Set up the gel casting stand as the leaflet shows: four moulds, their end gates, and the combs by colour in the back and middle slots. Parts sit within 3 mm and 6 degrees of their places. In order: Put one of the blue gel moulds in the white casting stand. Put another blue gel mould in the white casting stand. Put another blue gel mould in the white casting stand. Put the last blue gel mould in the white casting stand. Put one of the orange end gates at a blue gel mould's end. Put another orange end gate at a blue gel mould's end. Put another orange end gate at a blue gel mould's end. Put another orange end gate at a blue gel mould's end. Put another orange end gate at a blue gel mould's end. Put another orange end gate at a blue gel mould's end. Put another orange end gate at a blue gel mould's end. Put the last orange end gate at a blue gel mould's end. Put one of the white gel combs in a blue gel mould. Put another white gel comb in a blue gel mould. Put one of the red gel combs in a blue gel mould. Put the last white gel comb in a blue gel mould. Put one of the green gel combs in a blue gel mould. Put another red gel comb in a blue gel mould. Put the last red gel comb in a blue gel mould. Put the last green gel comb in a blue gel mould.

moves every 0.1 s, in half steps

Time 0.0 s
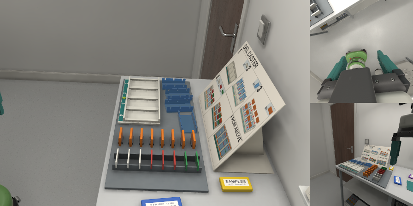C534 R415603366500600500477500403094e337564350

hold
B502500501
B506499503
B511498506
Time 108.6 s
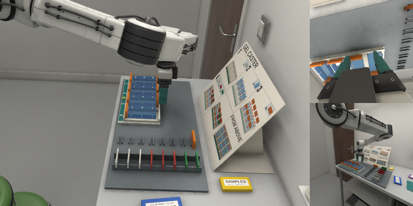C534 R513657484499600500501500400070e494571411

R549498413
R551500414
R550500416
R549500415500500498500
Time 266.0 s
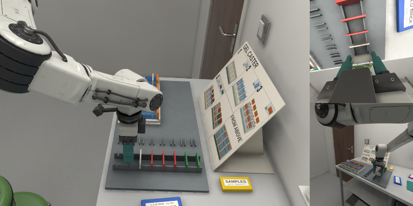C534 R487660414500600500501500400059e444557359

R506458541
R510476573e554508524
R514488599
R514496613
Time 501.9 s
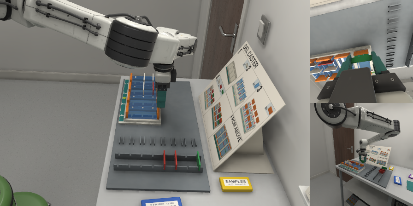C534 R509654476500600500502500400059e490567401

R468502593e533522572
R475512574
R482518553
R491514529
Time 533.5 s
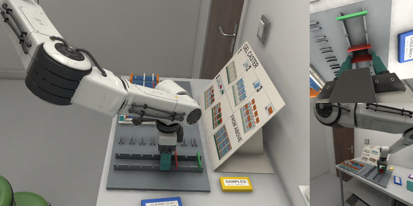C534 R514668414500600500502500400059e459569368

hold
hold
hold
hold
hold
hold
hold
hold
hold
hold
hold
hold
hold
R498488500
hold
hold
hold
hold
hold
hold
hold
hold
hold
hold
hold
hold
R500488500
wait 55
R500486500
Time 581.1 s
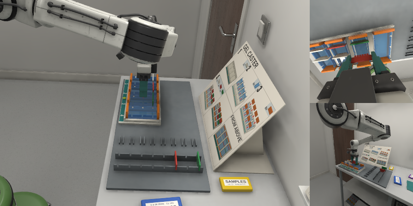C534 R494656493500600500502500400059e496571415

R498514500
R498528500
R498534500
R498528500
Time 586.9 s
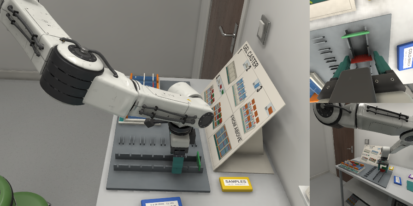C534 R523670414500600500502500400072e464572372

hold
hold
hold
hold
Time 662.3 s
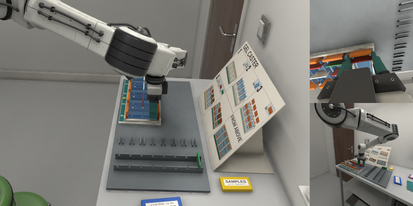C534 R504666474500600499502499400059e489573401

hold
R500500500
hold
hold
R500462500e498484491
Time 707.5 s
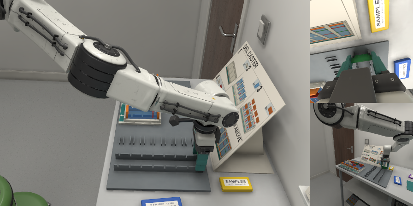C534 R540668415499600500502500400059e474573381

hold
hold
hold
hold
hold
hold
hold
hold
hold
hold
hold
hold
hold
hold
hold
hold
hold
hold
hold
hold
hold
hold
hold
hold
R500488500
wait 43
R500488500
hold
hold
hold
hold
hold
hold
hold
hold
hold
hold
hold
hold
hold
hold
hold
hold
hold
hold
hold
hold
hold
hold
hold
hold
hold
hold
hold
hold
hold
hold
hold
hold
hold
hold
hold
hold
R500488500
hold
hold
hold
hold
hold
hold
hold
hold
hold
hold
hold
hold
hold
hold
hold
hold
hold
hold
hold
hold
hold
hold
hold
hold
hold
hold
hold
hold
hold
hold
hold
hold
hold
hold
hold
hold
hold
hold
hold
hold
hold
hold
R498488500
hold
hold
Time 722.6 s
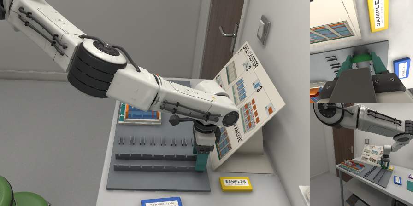C534 R540667415500600500502500400059e474573380

hold
hold
hold
hold
hold
R500488502
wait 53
R500488500
hold
hold
hold
hold
hold
hold
hold
hold
hold
hold
hold
hold
hold
hold
hold
hold
hold
hold
hold
hold
hold
hold
hold
hold
hold
hold
hold
hold
hold
hold
hold
hold
hold
hold
hold
hold
R498488500
hold
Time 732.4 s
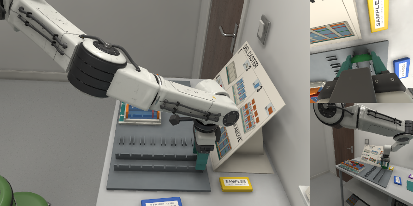C534 R540667415500600500502500400059e474573380

hold
hold
hold
hold
hold
hold
hold
hold
hold
hold
hold
hold
hold
hold
hold
hold
hold
hold
hold
hold
hold
hold
hold
hold
hold
hold
hold
hold
R500488500
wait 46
R500488500
hold
hold
hold
hold
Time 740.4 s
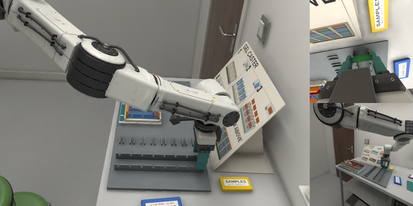C534 R541666415500600501502501400059e474573380

hold
hold
hold
hold
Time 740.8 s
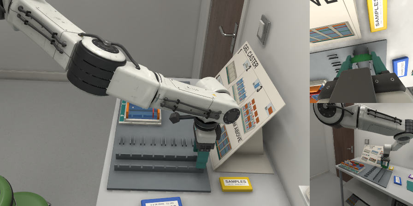C534 R540665415500600500502500400059e474572380

hold
hold
R498468501
R497440503
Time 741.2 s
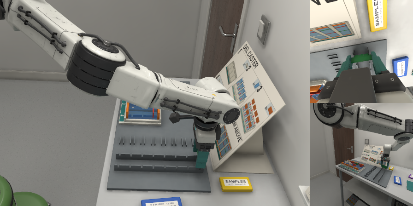C534 R540665415499600500502500400059e474571380

R490438514e489464485
R476458529e492480490
R459476554e494480492
R446486573e499484498
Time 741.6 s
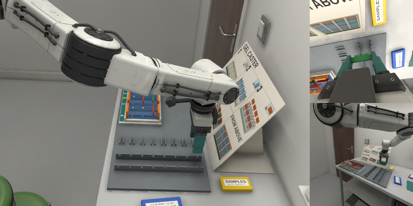C534 R536654421500600500502500400059e472565377

R437496583500500500500e505488503
R437498585
R436500583
R437498583
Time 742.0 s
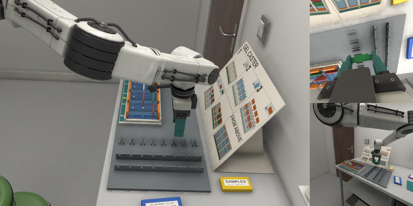C534 R522654438500600500502500400059e474562379

R437498585
R437500585
R437500585
R437500583
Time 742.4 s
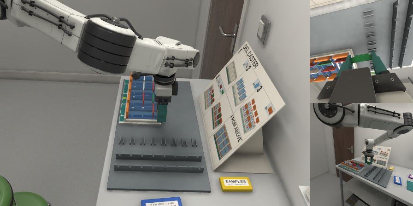C534 R509654455500600500502500400059e480562385

R437500583
R438504579
R450512566
R463518546
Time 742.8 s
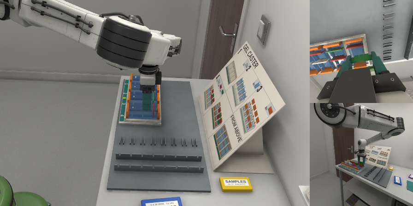C534 R497655471500600500502500400059e487565395

R481512524
hold
R500500500
hold
hold
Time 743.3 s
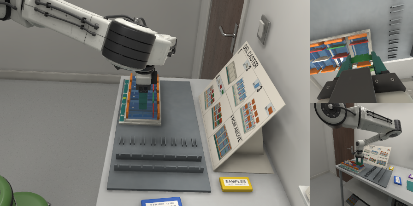C534 R494657473500600500502500400059e488567397

hold
hold
R498514500498500500500
R498528501e502524509
R498532501498500501500
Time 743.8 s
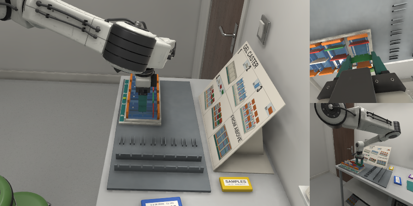C534 R494660474500600499502499400059e489569398

R498528500
R498520500
R498512500
R502504500
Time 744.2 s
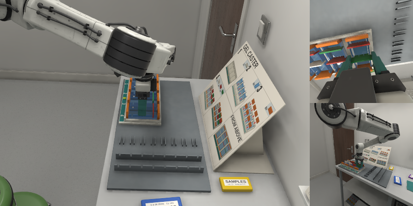C534 R494664474499600498502498400059e489572399

R504502501
R502506500
R498508500
R498508500
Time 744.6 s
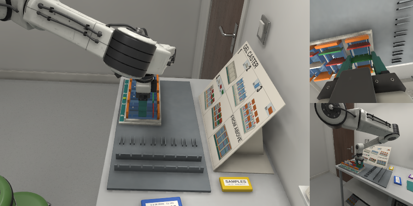C534 R494665474500600498502498400059e489572399

R498508500
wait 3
R498500500500500500510
R498500500500500500507
hold
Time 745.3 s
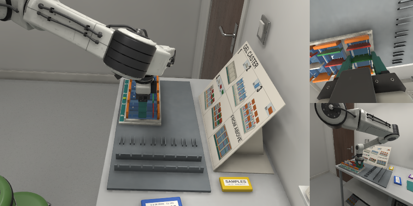C534 R494666474500600498502498400059e489573400

hold
hold
hold
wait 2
R500462500
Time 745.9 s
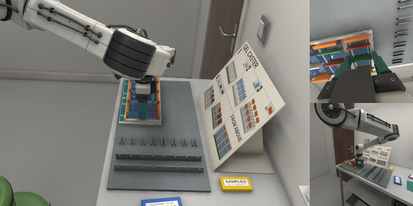C534 R494666473500600498502498400066e489573400

R501430504500500500514
R504436517
R508464535502500500500
R513470555
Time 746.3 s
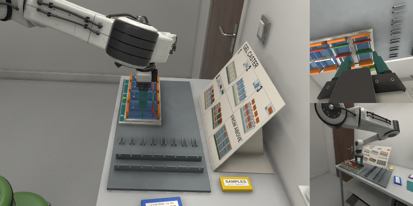C534 R495655477500600499502499400066e491566401

R515460564
R514448566e526482550
R513440555e519482538
R507442537502500499500e511474521
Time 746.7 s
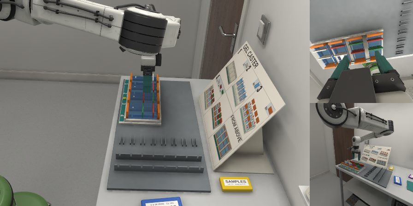C534 R497645490500600499502499400080e495563411

R503452519e505474512
R500472506500500500500
hold
hold
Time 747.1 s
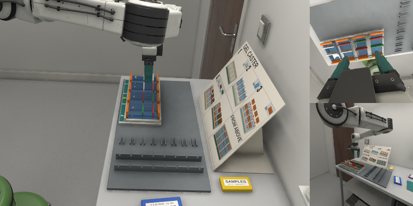C534 R498639492500600500502500400080e496560412

hold
hold
hold
hold
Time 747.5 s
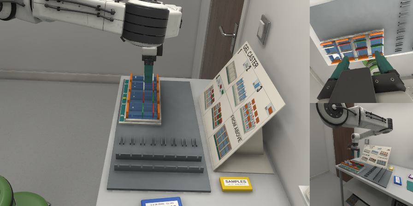C534 R498639492500600500502500400080e496560412

hold
hold
hold
hold
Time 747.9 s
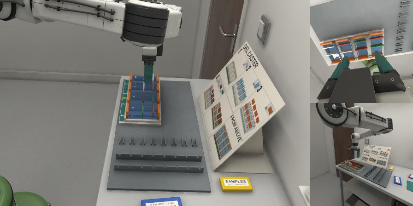C534 R498639492500600500502500400080e496560412

done
